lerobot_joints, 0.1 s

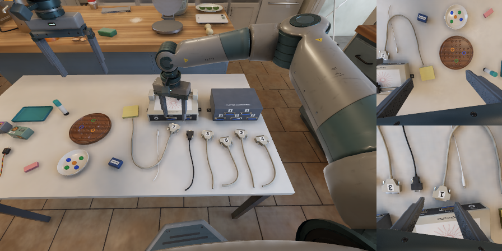R joints 96 15 -104 94 -85 78 -80, 595 -5 86, -1 -1 -100, 37 93 -1, 72. L joints 109 42 -95 85 103 -98 44, 661 294 278, 0 0 -100, 0 100 0, 128. Torso joints 591. Camera 132 -7 581, 63 -8 -78, -12 -99 0
{"right_j1.pos": 96.5, "right_j2.pos": 15.0, "right_j3.pos": -103.6, "right_j4.pos": 94.2, "right_j5.pos": -84.5, "right_j6.pos": 78.0, "right_j7.pos": -80.4, "right_grip.pos": 56, "left_j1.pos": 108.7, "left_j2.pos": 41.7, "left_j3.pos": -95.1, "left_j4.pos": 85.2, "left_j5.pos": 103.2, "left_j6.pos": -98.4, "left_j7.pos": 43.9, "left_grip.pos": 100, "t1.pos": 591.3}

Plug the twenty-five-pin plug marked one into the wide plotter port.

{"right_j1.pos": 94.2, "right_j2.pos": 14.0, "right_j3.pos": -104.8, "right_j4.pos": 94.1, "right_j5.pos": -87.2, "right_j6.pos": 75.8, "right_j7.pos": -76.9, "right_grip.pos": 56, "left_j1.pos": 108.7, "left_j2.pos": 41.7, "left_j3.pos": -95.0, "left_j4.pos": 85.2, "left_j5.pos": 103.2, "left_j6.pos": -98.4, "left_j7.pos": 44.0, "left_grip.pos": 100, "t1.pos": 591.4}
